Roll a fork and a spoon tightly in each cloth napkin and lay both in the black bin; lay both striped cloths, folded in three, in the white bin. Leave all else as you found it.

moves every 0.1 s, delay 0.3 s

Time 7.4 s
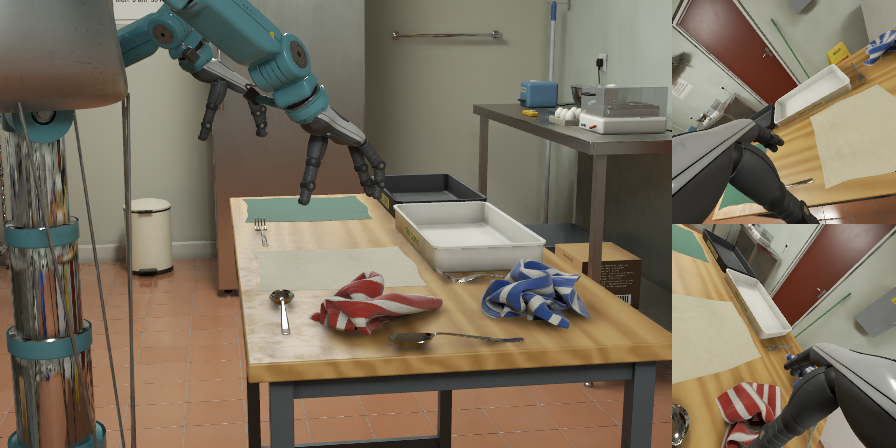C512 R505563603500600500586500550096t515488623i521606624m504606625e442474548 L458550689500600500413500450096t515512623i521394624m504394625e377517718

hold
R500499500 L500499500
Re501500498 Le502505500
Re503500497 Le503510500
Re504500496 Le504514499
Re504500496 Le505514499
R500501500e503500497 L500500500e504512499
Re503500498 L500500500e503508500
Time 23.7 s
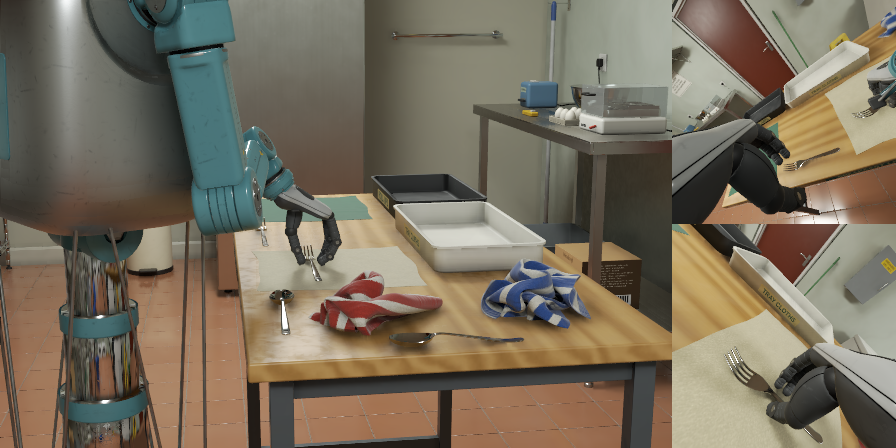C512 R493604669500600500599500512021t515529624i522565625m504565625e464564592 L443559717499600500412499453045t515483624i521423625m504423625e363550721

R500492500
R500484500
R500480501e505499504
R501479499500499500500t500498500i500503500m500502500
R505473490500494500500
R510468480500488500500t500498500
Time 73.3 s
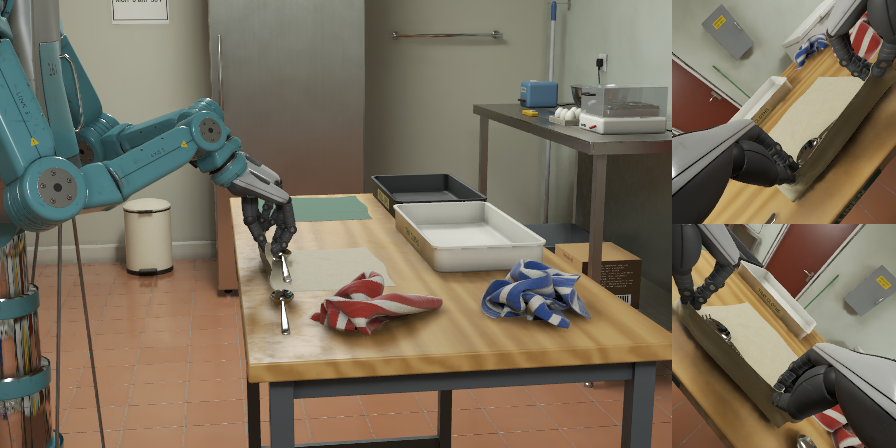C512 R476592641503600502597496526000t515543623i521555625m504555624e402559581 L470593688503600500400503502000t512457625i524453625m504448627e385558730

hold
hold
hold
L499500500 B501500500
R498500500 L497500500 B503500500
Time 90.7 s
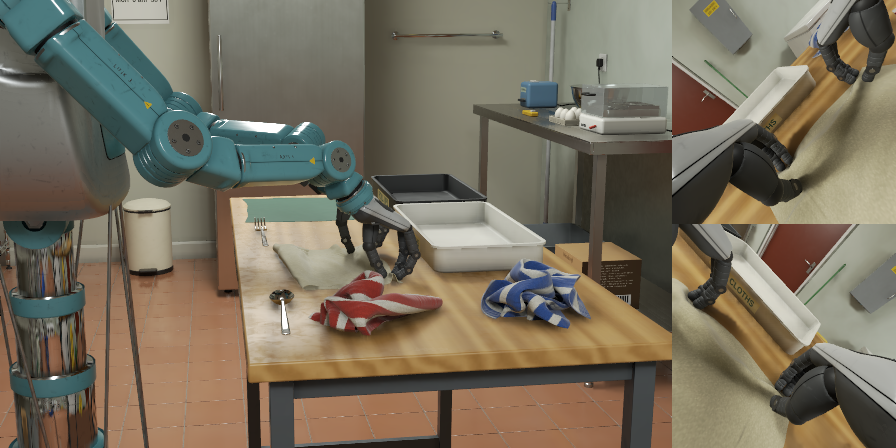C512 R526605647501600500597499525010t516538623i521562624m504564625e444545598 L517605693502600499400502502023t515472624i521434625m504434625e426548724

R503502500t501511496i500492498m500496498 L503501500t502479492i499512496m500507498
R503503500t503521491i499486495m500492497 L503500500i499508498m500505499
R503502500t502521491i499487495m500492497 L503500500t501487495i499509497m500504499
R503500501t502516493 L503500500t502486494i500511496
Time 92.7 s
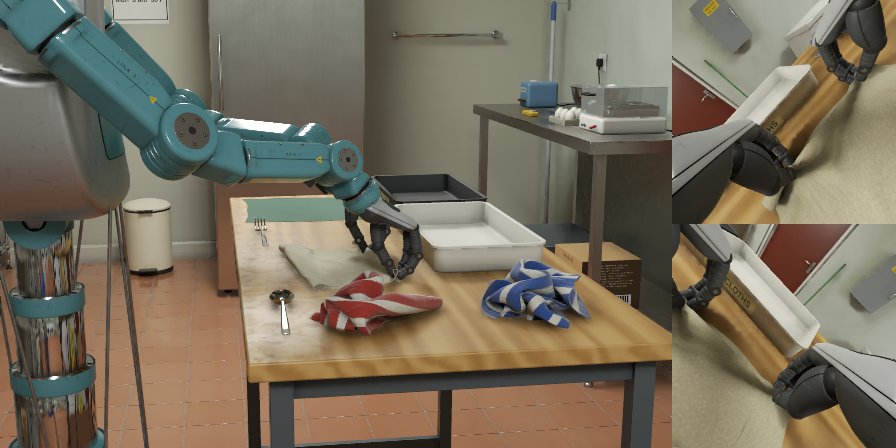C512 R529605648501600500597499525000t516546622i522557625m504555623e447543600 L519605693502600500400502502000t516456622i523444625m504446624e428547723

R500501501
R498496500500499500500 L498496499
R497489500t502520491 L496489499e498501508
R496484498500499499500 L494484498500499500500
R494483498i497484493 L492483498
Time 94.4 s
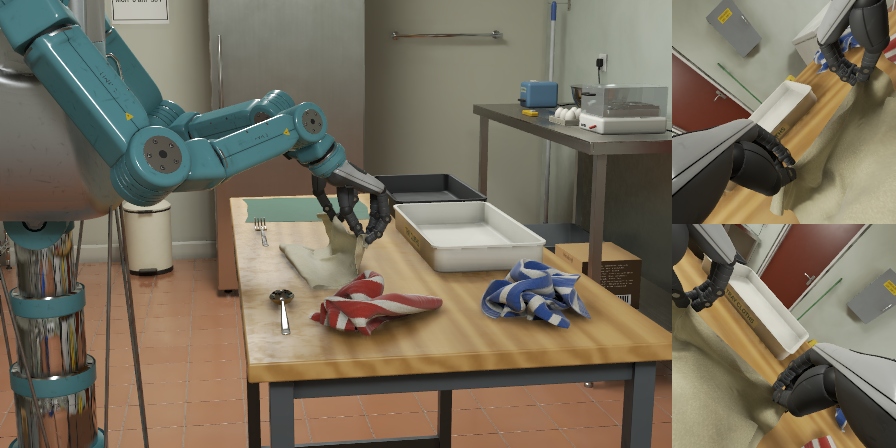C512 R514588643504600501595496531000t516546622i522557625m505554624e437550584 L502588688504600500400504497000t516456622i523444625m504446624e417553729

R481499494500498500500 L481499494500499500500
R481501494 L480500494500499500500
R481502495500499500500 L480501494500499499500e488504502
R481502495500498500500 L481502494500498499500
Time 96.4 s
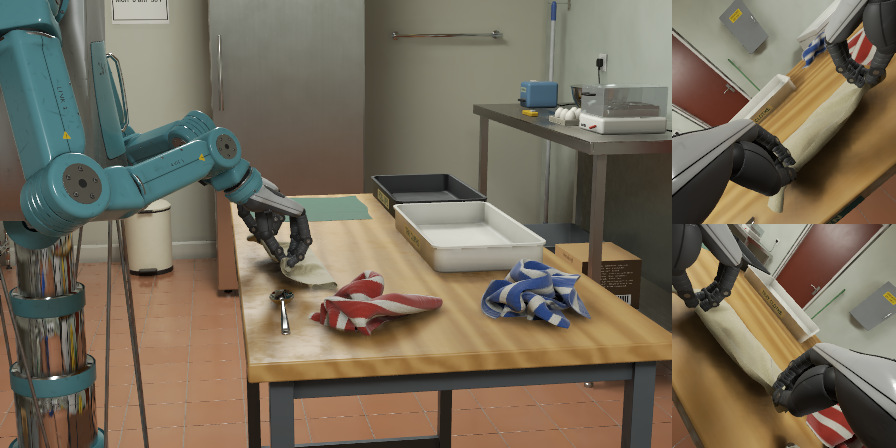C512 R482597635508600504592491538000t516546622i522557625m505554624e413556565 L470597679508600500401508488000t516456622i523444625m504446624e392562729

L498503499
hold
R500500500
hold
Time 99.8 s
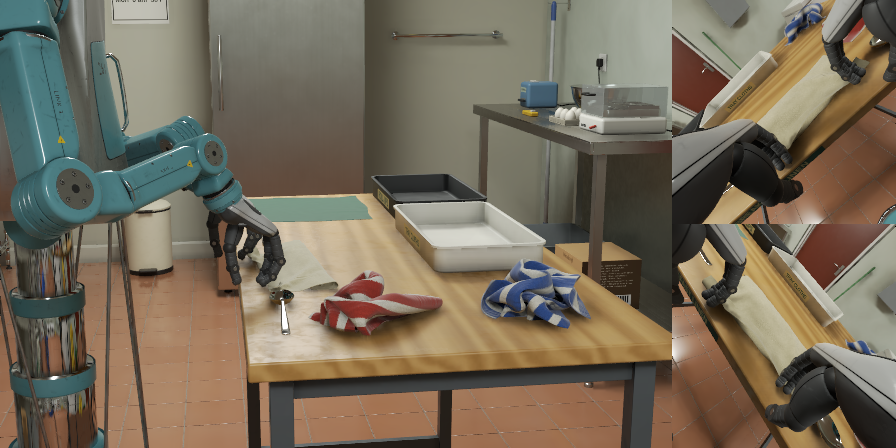C512 R467603634489599495591512539027t515526624i521568625m504568625e410557566 L455603679488599498402488487026t515474625i521433625m504432625e386563730

R506477504504500491500m500507500 L508476500501500491500
R512479505504500491500 L513479501501500491500e507499503
R516483506504500492500 L517483503502500490500e510498504
R519487506504500492500 L520487505502500490500
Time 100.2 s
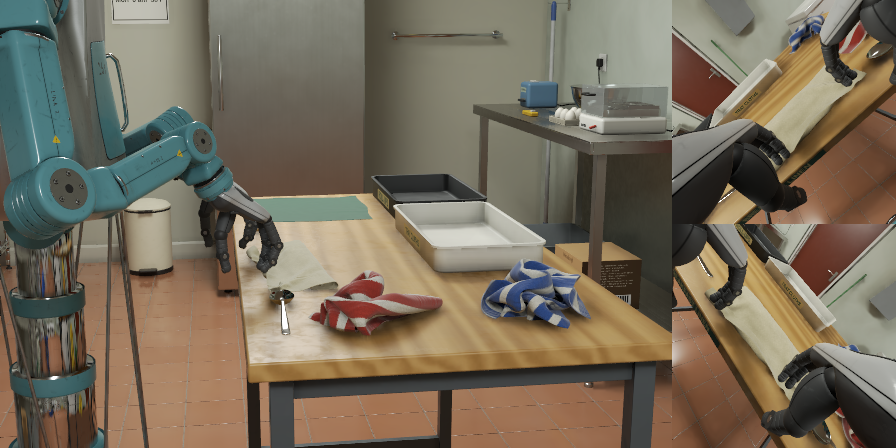C512 R467595635497600499592503539052t515514624i521581625m504581625e409556563 L455595678497600499401497487052t515486625i521419626m504419625e386563730

R521490507504500491500 L521490505501500491500
R522493507504500491500 L523493506501500491500
R521496506504500492500 L521496506501500491500
R514498504502500495500 L514499504501500494500
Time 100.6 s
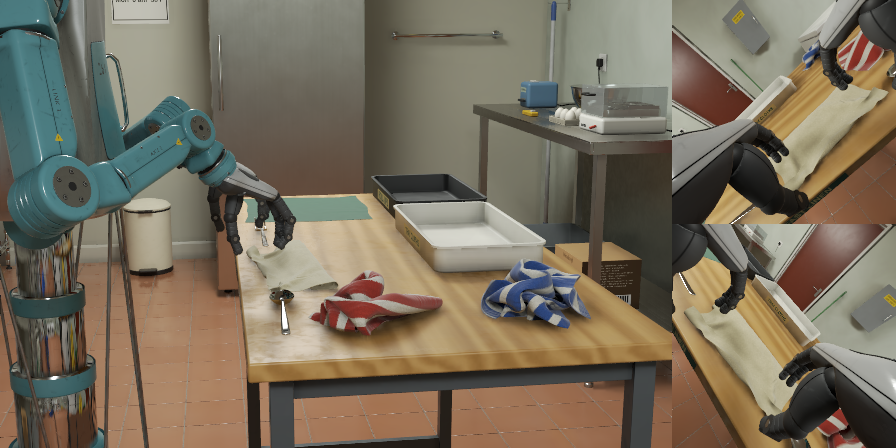C512 R474589638510599504592489539055t515512624i521582625m504582625e411556564 L463589679511599501401511488055t515488625i521418625m504418625e389562732

hold
L500500500
hold
hold
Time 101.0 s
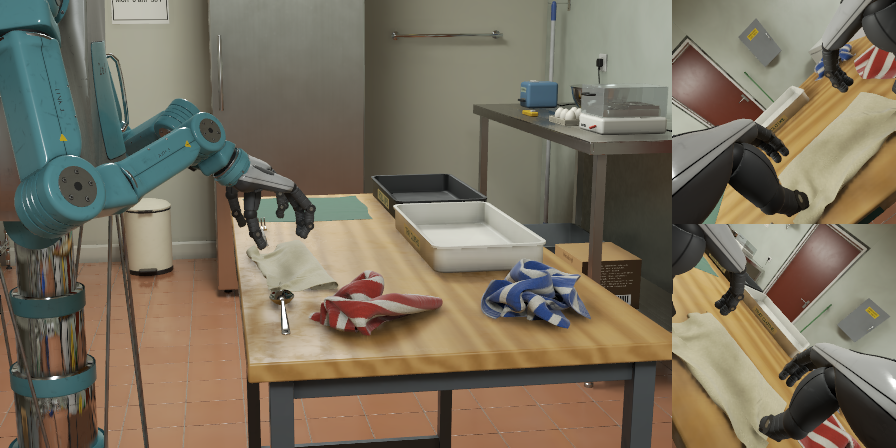C512 R482587640519598508590480538055t515512624i521582625m504582625e412557566 L471587681521598502403521488055t515488625i521418625m504418625e391562733

hold
R504501503500499501500t500498500i500502500m500502500 L505501500499500501500t500502500i500498500m500498500
R509502506500499502500 L511501500498500502500
R512502509500499503500t500498500 L514502500498500503500
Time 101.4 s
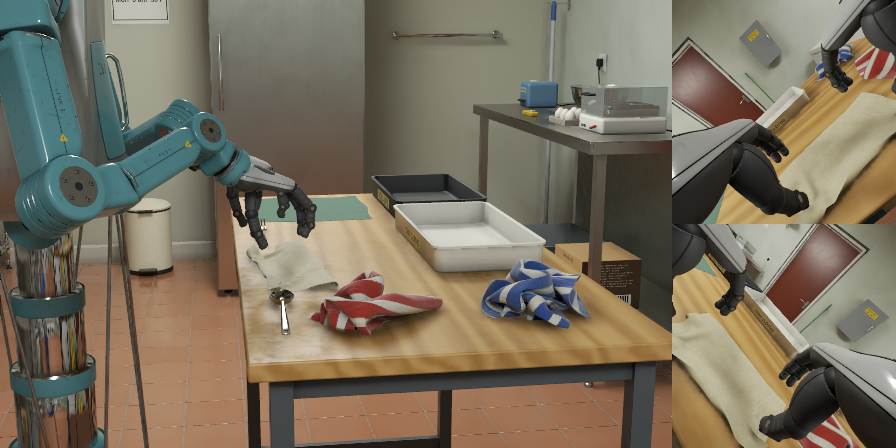C512 R482587640519598508590479538055t515512624i521582625m504582625e412557566 L471587681521598502403521488055t515488625i521418625m504418625e391562733

R511503509500499504500 L514503500498501503500
R511504509500499504500 L514504500498501503500
R511505509500499504500 L514505500498500504500
R511506509500499504500 L513507500498500504500
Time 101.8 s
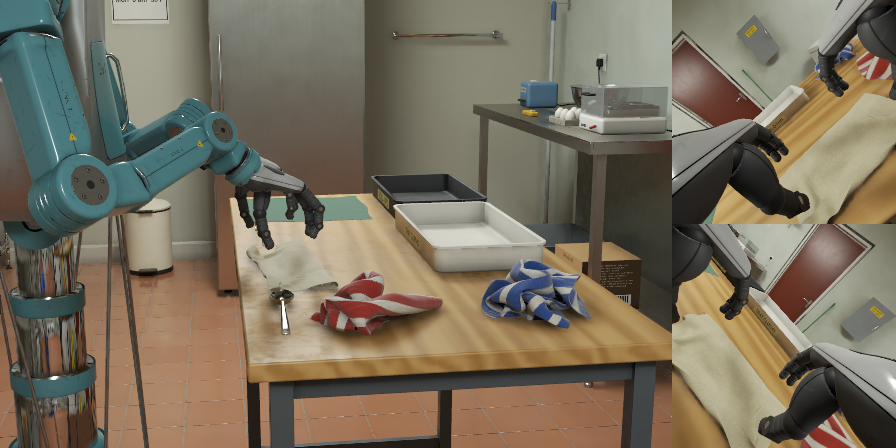C512 R486588643515599508590483540059t515510624i521584625m504584625e417557569 L475588681517599500402517488059t515490625i521416625m504416625e395561731

R511508508500499504500 L512509500498501503500
R510510508500499504500 L512510501498501503500
R508511507500499504500 L510511501498500503500
R508511506500499504500 L508511500498500503500
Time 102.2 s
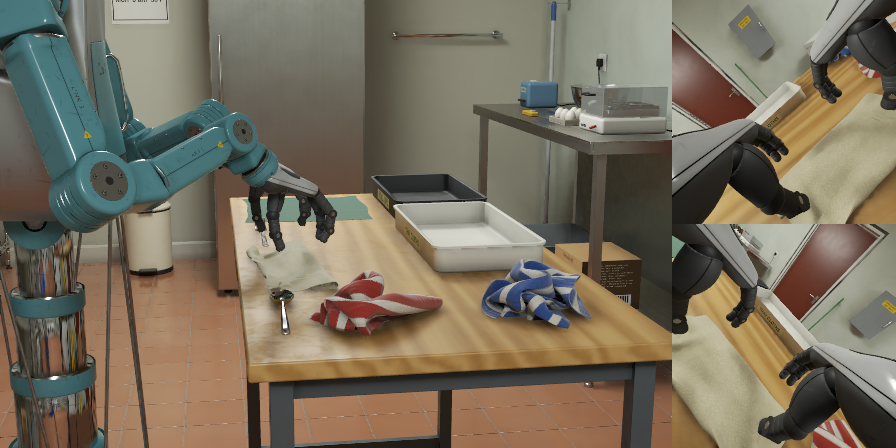C512 R490591647509599508591489541059t515510624i521584625m504584625e422556574 L481591681512599497401511488059t515490625i521416625m504416625e399560730

R506512504500499504500 L507512500498500503500e507498501
R505512503500499503500 L506512500497501503500
R504513503501499503500 L504512501498501503500
R503512502501499503500 L503511501498500503500
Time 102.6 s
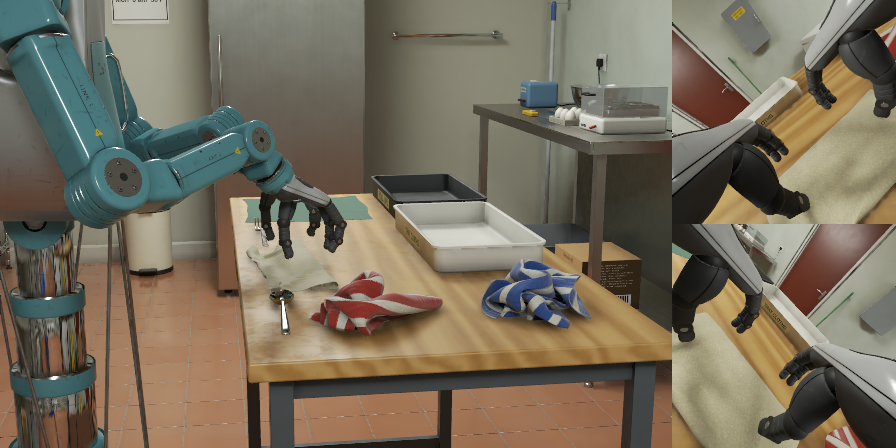C512 R493596649502600508590494542059t515510624i521584625m504584625e426556577 L484596681507600494401506488059t515490625i521416625m504416625e402560729

R502511501500499503500 L502511500498500503500
R502510501 L502510500
R501509501500500502500 L501509500499500502500
R501508500500500502500 L500508500499500502500
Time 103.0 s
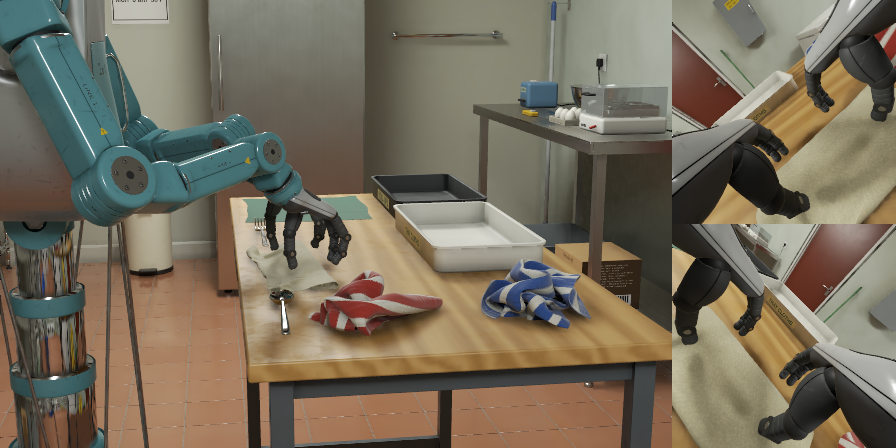C512 R495601650498600509590498544059t515510624i521584625m504584625e427555579 L486601681502600491401501489059t515490625i521416625m504416625e404559729

R501506500500499502500 L501506500
R500504500 L501504500
R500503500 L500502500499500501500
hold
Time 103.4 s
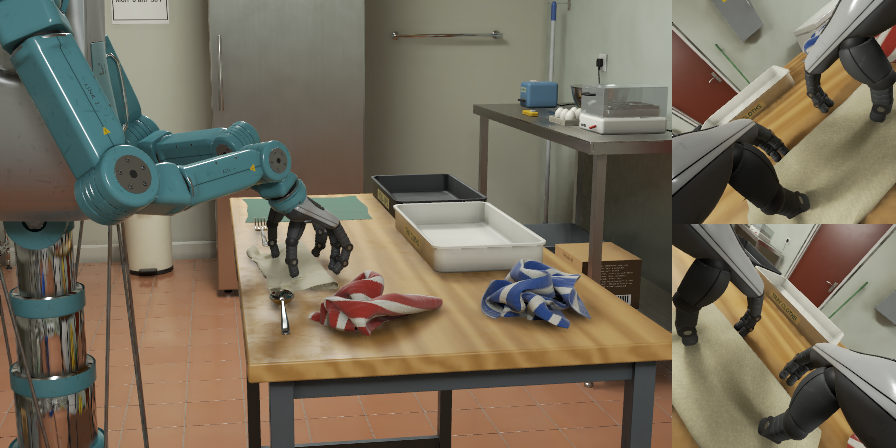C512 R495604650495599509590501544059t515510624i521584625m504584625e428555580 L486604681500599490401499489059t515490625i521416625m504416625e404559729

hold
L500501500
Rm500501500
hold
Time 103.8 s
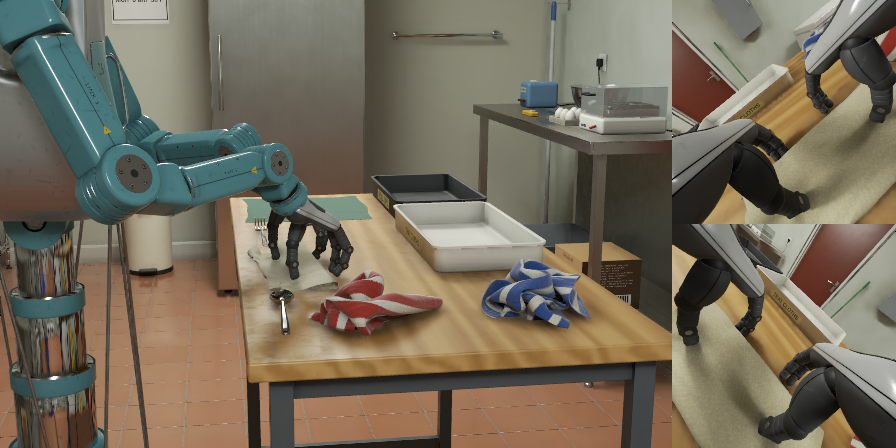C512 R495605650495599509590501545059t515509624i521584625m504584625e428555580 L486605681499599489401498489059t515490625i521416625m504416625e404559729

Lm501500500
Rt500505500i500495500m500495500 Lt500496500i500505500m500506500
Lt500490500i500511500m500511500
R500501500500500501500t500505500i500495500 Lt500489500i500512500m500512500
Rt500504500i500495500m500495500 Lt500489500i500512500m500512500
Rt500504500i500495500 Lt500490499i500506500m500507500
Rt500504500i500495500m500495500 Lt500496499i500506499m500505500
Rt500504500i500495500m500496500 Lt500495499i500505499m500504500
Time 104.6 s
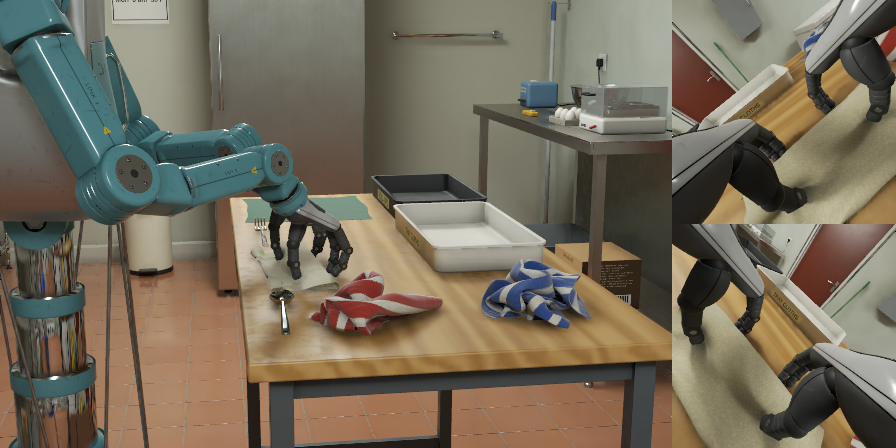C512 R495605650495599509589501545050t515514624i521579625m504580625e428555580 L486605681499599489401498489039t515481625i521427626m504427625e404559729

Rt500504500i500495500m500496500 Lt500496500
Rt500504500i500495500m500496501 Lt500501500i500502500m500499500
Rt500504500i500495500m500496501 Lt501494499i500505499m500502499
Rt500505500i500495500m500496500 Lt501487497i500510498m500504499
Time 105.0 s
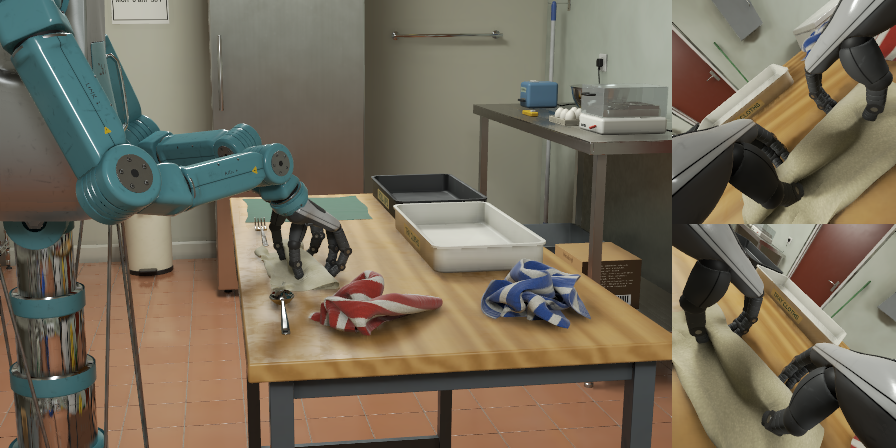C512 R495605650494599509589501545040t515519624i521572625m504576625e428555580 L486605681499599489401498489030t515477624i521431626m504433625e404559729

R499501500t500505500i500494500m500495500 Lt501482496i500512497m500506499
Rt500505500i500494500m500495500 Lt501484496
Rt500505500i500494500m500495500 Lt501487497i499511497m500505499
Rt500505500i500494500m500495500
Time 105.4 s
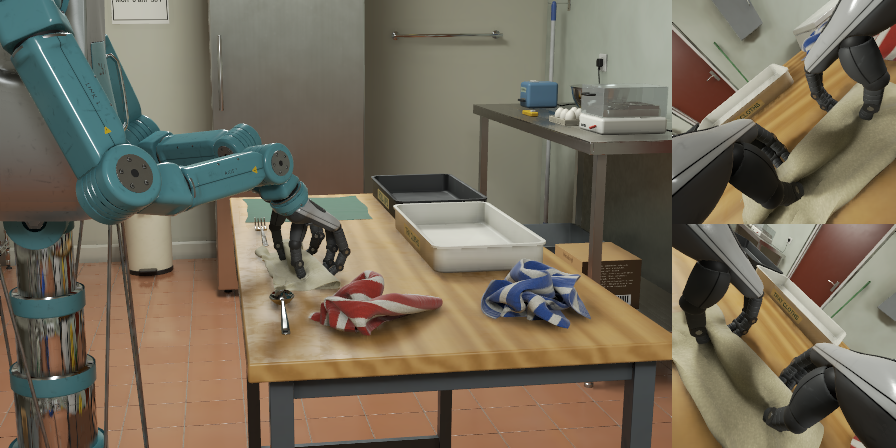C512 R495605650494599509589501545031t515523625i521566626m504572625e428555580 L486605681499599489401498489025t516474624i521432626m504435625e404559729

Rt499506500i500494500m500495500 Lt501488497
Rt499506499i500494499m500495500 Lt500489497
Rt500506499i500493499m500495500 Lt500490498i500510498
Rt500507499i500493499m500495500 Lm500504499
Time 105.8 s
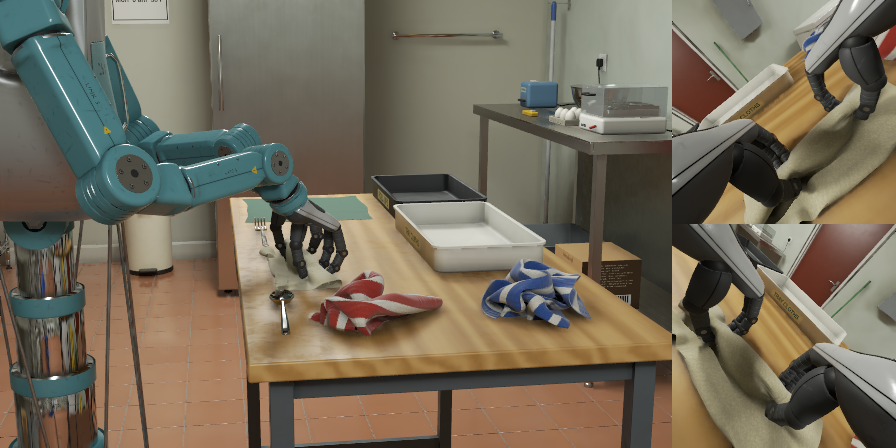C512 R495605650494599509589501545019t516528625i521559626m504566625e428555580 L486605681499599489401498489022t516471624i521433625m504436625e404559729

Rt500501499i500497499m500495500 Lt500491498i500509498
Ri499499499m500495500 Lt500494499i500507498m500503499
Rm500495500 Lt500496499i500504499
Rm500495500 Lt500497500i500503500
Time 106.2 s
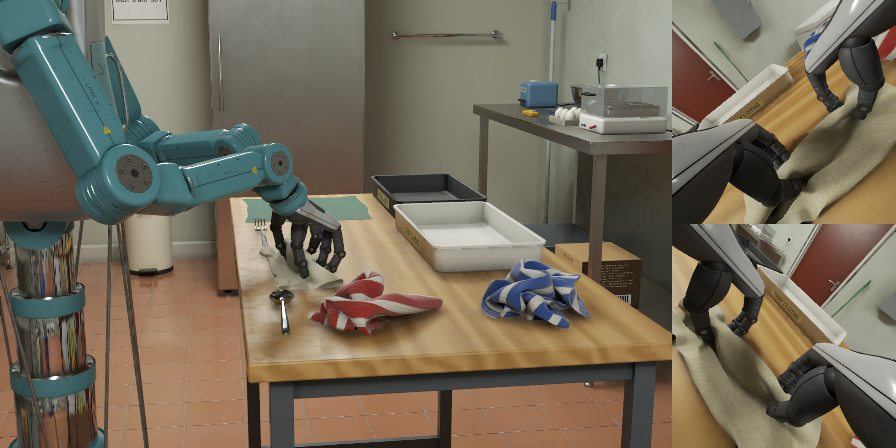C512 R495605650494599509590501545012t515531625i522555626m505560625e428555580 L486605681499599489401498489019t516471624i521436625m504437625e404559729

Rt500501500m500495500 Lt500498500i500502500m500501500
Rm500495500 Lt500498500
Rm500495500 Lm500502500
Rm500494500 Lt500498500
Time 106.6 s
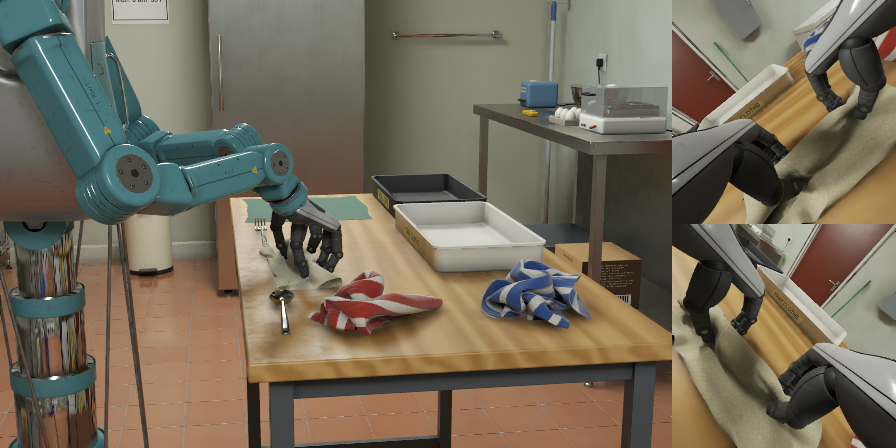C512 R495605650494599509590501545010t515530624i521556626m505554626e428555580 L486605681499599489401498489020t516472624i521436626m504437625e404559729

Rt500508499i500496499m500498499
Rt501514496i500492497m500497497
Rt501519494i499489496m500495496
hold
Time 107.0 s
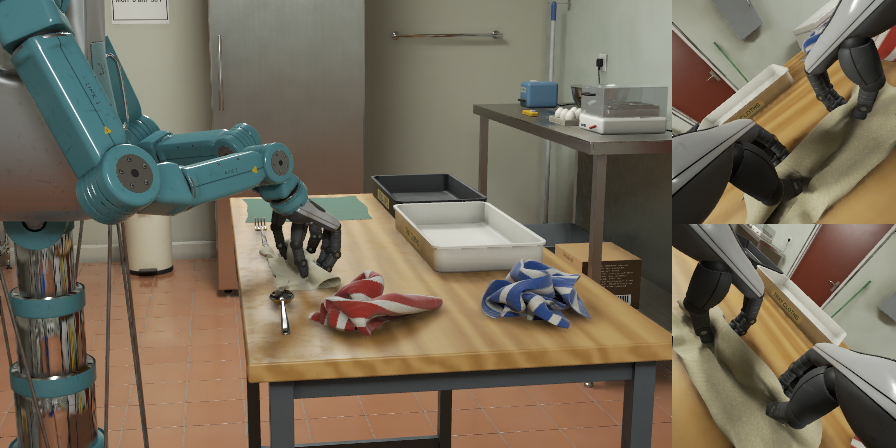C512 R495604651494599509589501545008t516529625i521555625m504550626e428555580 L486605681499599489401498489021t516473625i521436625m504437625e404559729

hold
Ri500490496
hold
hold
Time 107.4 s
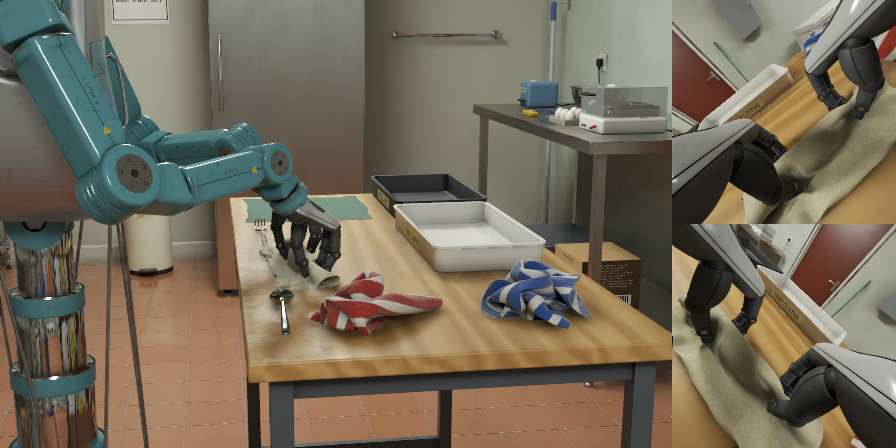C512 R495605651494599509590501545004t516533624i520553625m504550625e428555580 L486605681499599489401498489021t516473625i521436625m504438625e404559729

hold
Rt500516495
hold
hold
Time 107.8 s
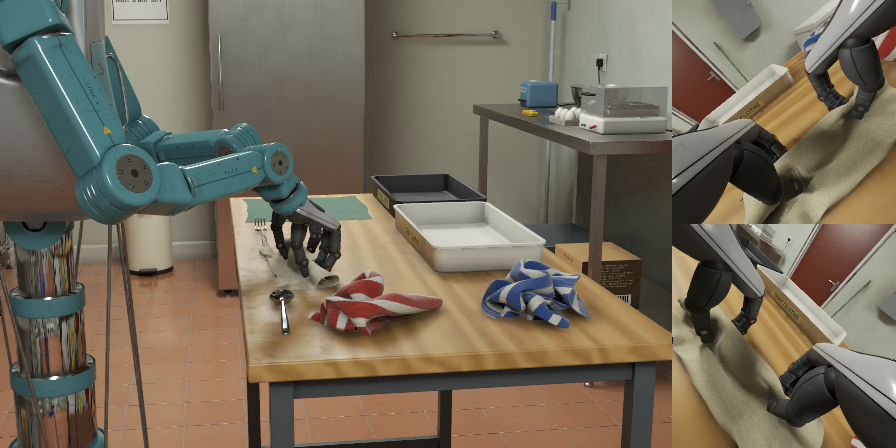C512 R495605650494599509590501544003t516533624i521553625m504549625e428555580 L486605681499599489401498489021t516473625i521436626m504438625e404559729

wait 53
Lt500494498i499504499m501502499
Lt500490498i499506499m501504499
Lt500486496i499509497m500505498
Lt500486496i500510497
Lm500505498
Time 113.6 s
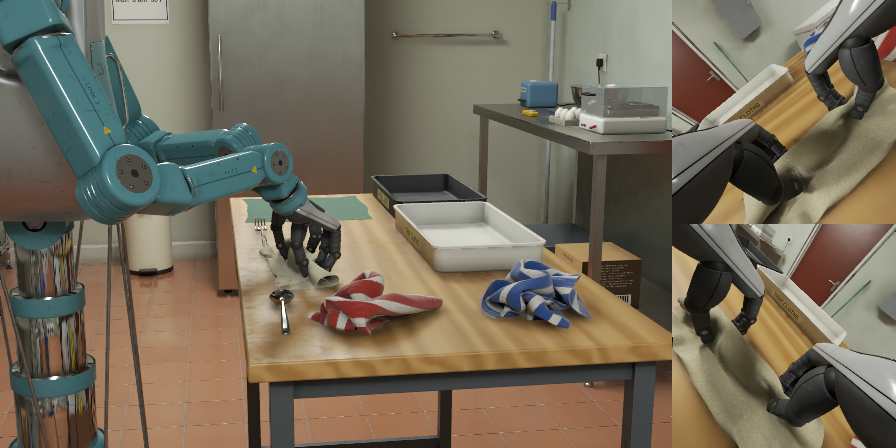C512 R495605651494599509590501544003t517533624i521553625m504549625e428555580 L486605681499599489401498489019t516472624i521436626m504438625e404559729

Ri499490496 Lt500491498i500505499m500504499
Lt500495499i500503499m500502499
hold
Lm501503499
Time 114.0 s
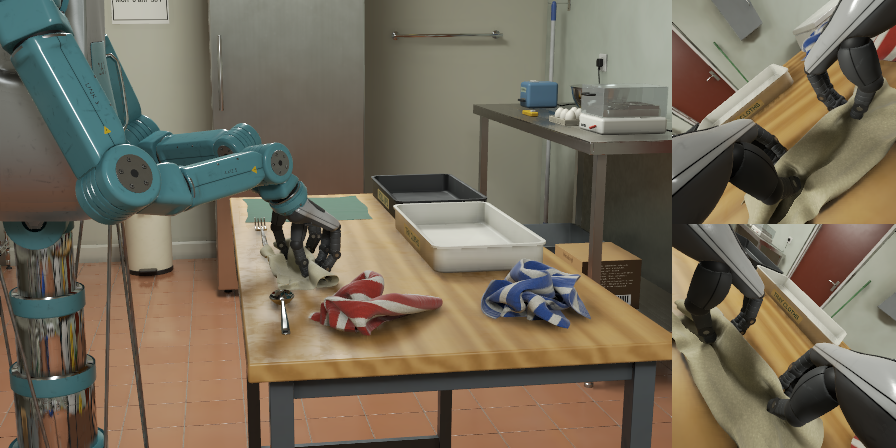C512 R495605651494599509590501545003t517533624i521553625m504549625e428555580 L486605681499599489401498489015t516469624i521439625m504439625e404559729

Lt500493498i499504499
Lt500492498i499505499m500504499
Lt499501500i500503500m500504500
Li500499500
Lm500505500
Lm500506500
hold
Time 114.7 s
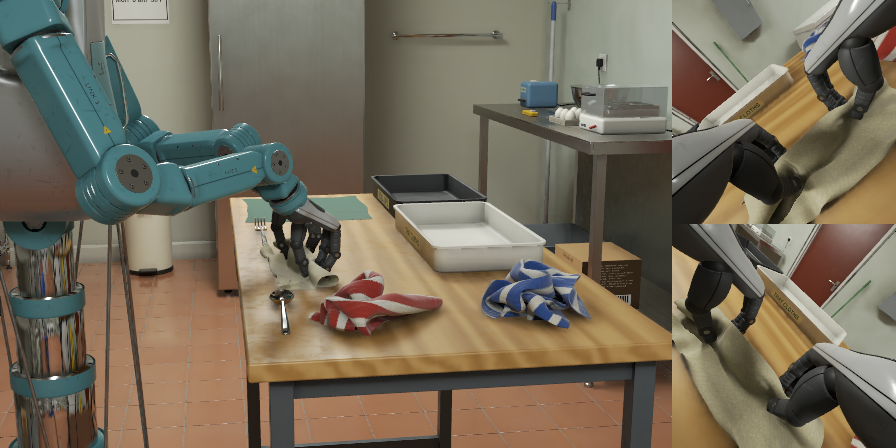C512 R495605651494599509590501545003t517533624i521553625m504549624e428555580 L486604681499599489401498489015t516470624i521440625m504440625e404559729

R501499499 L499499500t500495500i500501500m500502499
R501496499 L499497500t501491498i500504499m500502498
R500494500 L500495500t501491498i500505499m500503498
R500493500 L501494500t500492498i500505499m500504498
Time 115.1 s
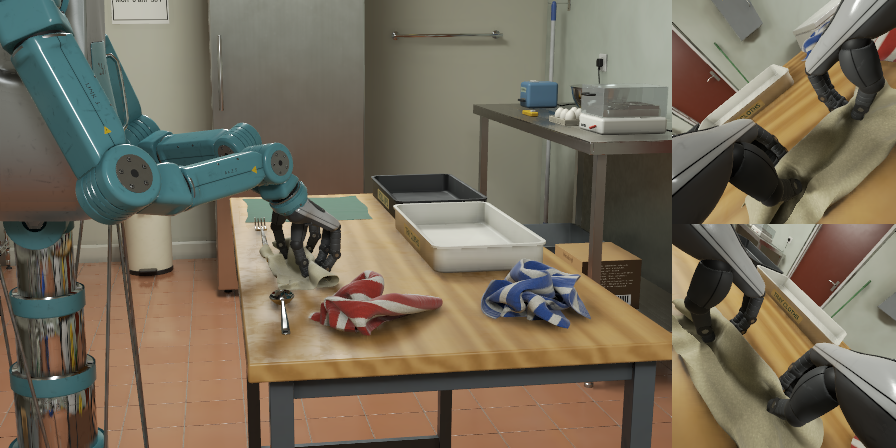C512 R495605651494599509590501545003t517533624i521552625m504549624e428555580 L486604681499599489401498489017t515472624i521438625m504443627e404559729

R500493500t500515495m500496498 L501493500t500492498
R500493500 L500493500t500492498i500503499m500504498
R500493501i499490496 L500493500t500491498i500504499
R500493501 L501493500t501490497m501505498
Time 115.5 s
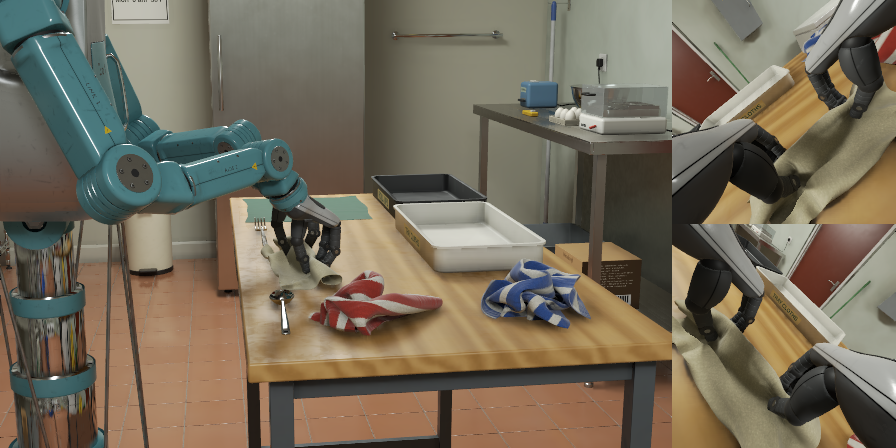C512 R495602650494599509590501544001t517535624i521553625m504548624e428555580 L486602681499599489401498489008t516467624i521443624m504443625e404559729

Lt501489497i500505499m501506498
R500498500i500489496 L500498500
Lt501489497
Li499505498m500506498
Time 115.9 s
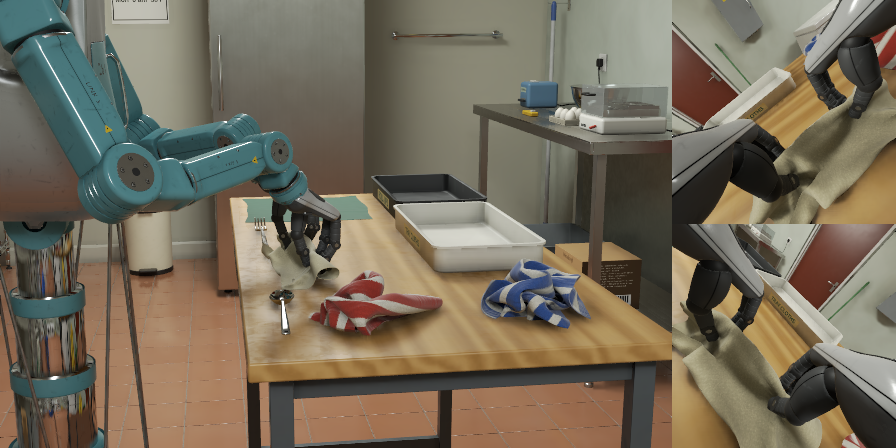C512 R495599650494599509590501544000t517535624i520553625m504548624e429555579 L486600681499599489401498489006t515465624i521444624m504444625e405559729

hold
Li499506498
Rt499515495 Lt501488496
Lm500506497
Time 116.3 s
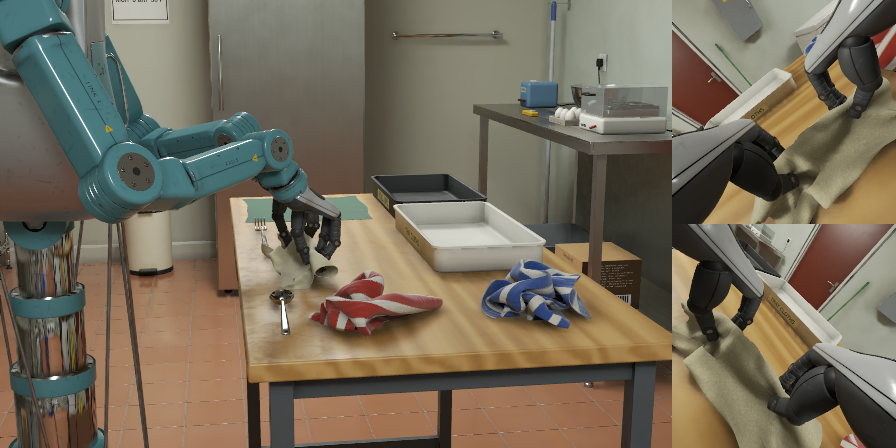C512 R495599650494599509590501544000t517535624i521553626m504548624e429555579 L486599681499599489401498489005t515465624i521445624m504445626e405559729

hold
Rm501496498
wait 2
R501496500 L501496500
R503491500 L503490501
R504487501 L504486501
R503486501e508495498 L504486501
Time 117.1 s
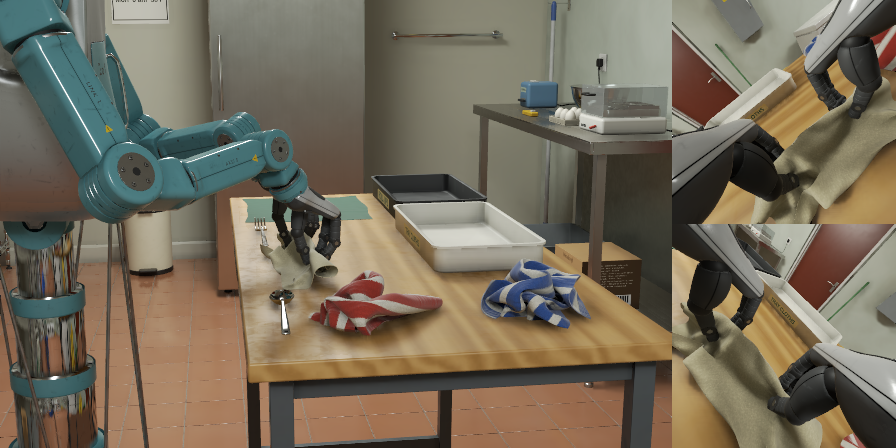C512 R495599650494599509590501544000t517535624i521553626m504548624e429555579 L486599681499599489401498489005t515465624i520445625m504445625e405559729

R503486501 L504487501
R504486501 L504486501
R505486501500501500500 L506485501500502500500
R506485500500503500500 L510485502500504500500
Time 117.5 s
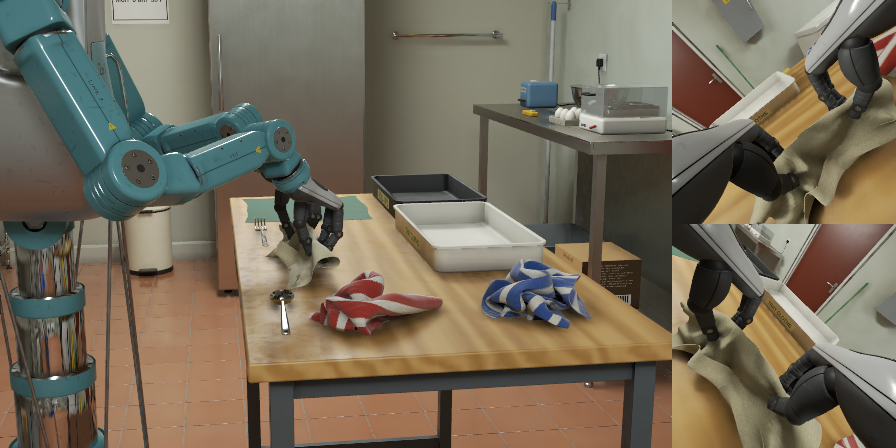C512 R496594651494599509590501544000t517535624i521553626m504548624e432553579 L488594681499599489401498489005t515465624i520445625m504445625e407558730

R506484500500505500500 L512485502500505500500
R506484500500506500500 L513483502500505500500
R507483500500506500500 L513483502500506500500
R507483500500505500500 L513484501500506500500
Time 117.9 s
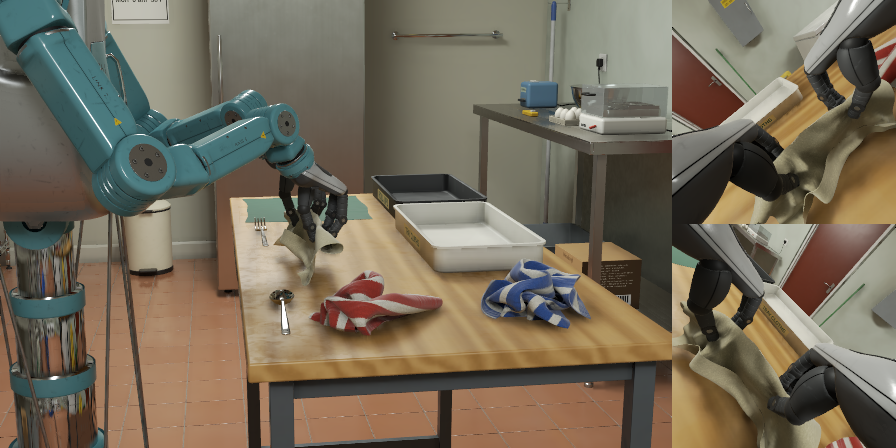C512 R499588651494599509591501542000t517535624i521553626m504548624e434552580 L491588682499599489400498493004t516465624i520445625m504445625e412556730

R506485500500505500500 L512485501500505500500
R505487500500504500500 L511486501500504500500
R504490500500503500500 L508490501500503500500
R503493500500502500500 L505493501500502500500
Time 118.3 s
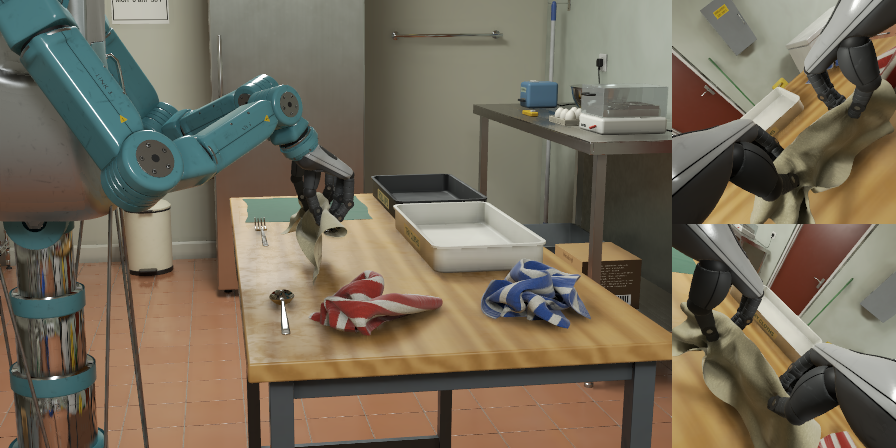C512 R501581651495599510594501534000t517535624i521553626m504548624e437550583 L496581682498599489400498501004t516465624i520445625m504445625e418552731

R501496500 L503496501
hold
R500500500
hold
